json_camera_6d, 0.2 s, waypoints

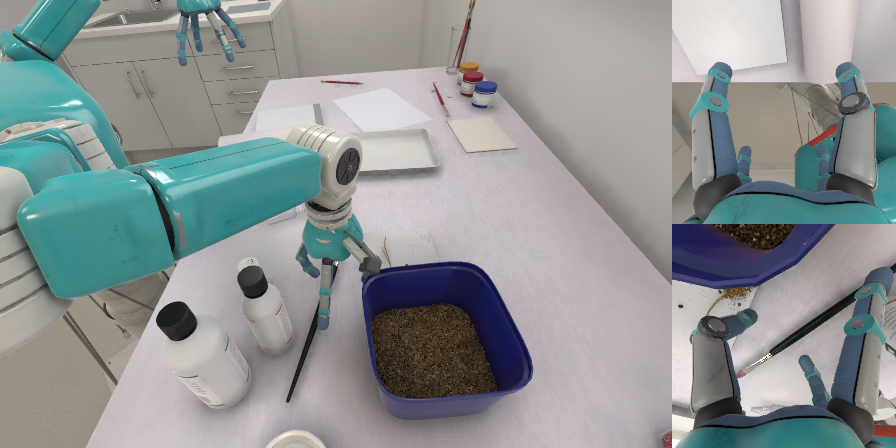R 2 79 508, 8 72 69, -98 -9 20, 67, tips 0 -45 123, 92 0 112, 0 35 123, -96 0 108. L -272 -385 711, 8 73 68, 69 45 -57, 126, tips 0 73 123, 73 0 123, 0 -73 123, -73 0 123. Camera 444, -8 -73 -68
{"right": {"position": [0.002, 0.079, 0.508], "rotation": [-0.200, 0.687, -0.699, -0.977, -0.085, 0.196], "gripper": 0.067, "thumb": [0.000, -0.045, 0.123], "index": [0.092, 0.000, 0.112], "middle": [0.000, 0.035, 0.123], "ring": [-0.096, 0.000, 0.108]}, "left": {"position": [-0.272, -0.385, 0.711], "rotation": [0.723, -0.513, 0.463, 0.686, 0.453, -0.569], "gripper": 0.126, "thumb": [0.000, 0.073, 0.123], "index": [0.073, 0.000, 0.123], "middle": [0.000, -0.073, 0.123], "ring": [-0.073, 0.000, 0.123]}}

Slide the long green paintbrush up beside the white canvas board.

{"right": {"position": [-0.011, 0.088, 0.504], "rotation": [-0.231, 0.683, -0.693, -0.971, -0.111, 0.214], "gripper": 0.049, "thumb": [0.000, -0.035, 0.123], "index": [0.096, 0.000, 0.108], "middle": [0.000, 0.023, 0.123], "ring": [-0.096, 0.000, 0.108]}, "left": {"position": [-0.272, -0.384, 0.712], "rotation": [0.723, -0.514, 0.463, 0.686, 0.453, -0.569], "gripper": 0.126, "thumb": [0.000, 0.073, 0.123], "index": [0.073, 0.000, 0.123], "middle": [0.000, -0.073, 0.123], "ring": [-0.073, 0.000, 0.123]}}
